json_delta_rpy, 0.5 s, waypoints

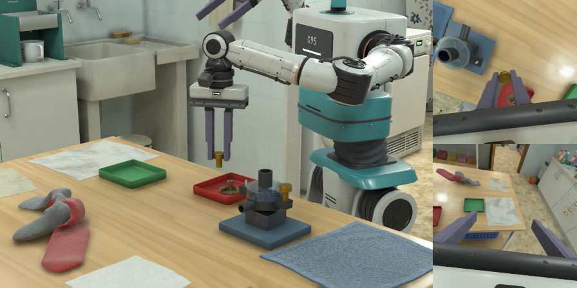R 300 -361 395, 84 7 -54, 14 -98 10, 128. L 520 232 158, 1 0 -100, 81 -59 1, 27. Base. Camera 1131 1721 668, -36 -89 -29, -93 38 -1

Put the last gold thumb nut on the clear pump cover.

{"right": {"position": {"x": -0.1, "y": 0.0, "z": 0.0}}, "left": {"position": {"x": -33.5, "y": 59.7, "z": 2.2}, "rotation": {"roll": 0.0, "pitch": 0.5, "yaw": 45.1}, "grip": 0.15}, "base": {"forward": -0.1, "left": 0.0, "turn_left": 0.0}}
